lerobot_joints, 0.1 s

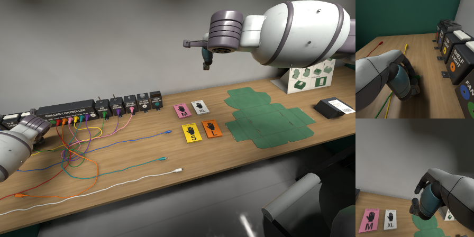R joints 128 76 -102 130 -142 88 -91, 661 -421 369, 29 -19 -94, 77 -53 35, 6, tips 24 40 133, 26 78 136, 9 54 93. L joints 80 38 -72 65 25 -84 139, 897 466 -2, 42 6 -91, 15 -99 0, 0, tips 25 -43 132, 28 -70 135, 9 -54 82. Torso joints 490. Base. Head -27 47. Camera 180 -36 655, 61 -31 -73, -45 -89 0
{"right_j1.pos": 127.9, "right_j2.pos": 75.8, "right_j3.pos": -102.2, "right_j4.pos": 129.5, "right_j5.pos": -142.0, "right_j6.pos": 88.1, "right_j7.pos": -91.4, "right_grip.pos": 5, "right_thumb_x.pos": 24.1, "right_thumb_y.pos": 39.6, "right_thumb_z.pos": 133.1, "right_index_x.pos": 26.4, "right_index_y.pos": 77.6, "right_index_z.pos": 135.9, "right_middle_x.pos": 8.8, "right_middle_y.pos": 54.2, "right_middle_z.pos": 92.7, "left_j1.pos": 79.9, "left_j2.pos": 38.5, "left_j3.pos": -71.7, "left_j4.pos": 64.7, "left_j5.pos": 25.0, "left_j6.pos": -83.5, "left_j7.pos": 139.1, "left_grip.pos": 0, "left_thumb_x.pos": 24.9, "left_thumb_y.pos": -43.3, "left_thumb_z.pos": 132.2, "left_index_x.pos": 27.8, "left_index_y.pos": -70.4, "left_index_z.pos": 134.8, "left_middle_x.pos": 8.9, "left_middle_y.pos": -53.8, "left_middle_z.pos": 82.5, "t1.pos": 490.0, "forward.pos": 0.0, "left.pos": 0.0, "turn_left.pos": 0.0, "pan.pos": -27.0, "tilt.pos": 47.0}

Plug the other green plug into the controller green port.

{"right_j1.pos": 127.9, "right_j2.pos": 75.7, "right_j3.pos": -102.2, "right_j4.pos": 129.5, "right_j5.pos": -142.0, "right_j6.pos": 88.1, "right_j7.pos": -91.4, "right_grip.pos": 5, "right_thumb_x.pos": 23.5, "right_thumb_y.pos": 39.4, "right_thumb_z.pos": 133.2, "right_index_x.pos": 26.4, "right_index_y.pos": 77.5, "right_index_z.pos": 135.8, "right_middle_x.pos": 8.8, "right_middle_y.pos": 54.3, "right_middle_z.pos": 92.8, "left_j1.pos": 80.0, "left_j2.pos": 38.6, "left_j3.pos": -71.6, "left_j4.pos": 64.9, "left_j5.pos": 25.0, "left_j6.pos": -83.7, "left_j7.pos": 139.0, "left_grip.pos": 0, "left_thumb_x.pos": 25.7, "left_thumb_y.pos": -52.4, "left_thumb_z.pos": 128.4, "left_index_x.pos": 29.2, "left_index_y.pos": -61.5, "left_index_z.pos": 130.2, "left_middle_x.pos": 8.9, "left_middle_y.pos": -53.8, "left_middle_z.pos": 80.8, "t1.pos": 489.9, "forward.pos": -0.1, "left.pos": 0.0, "turn_left.pos": 0.0, "pan.pos": -26.9, "tilt.pos": 47.0}
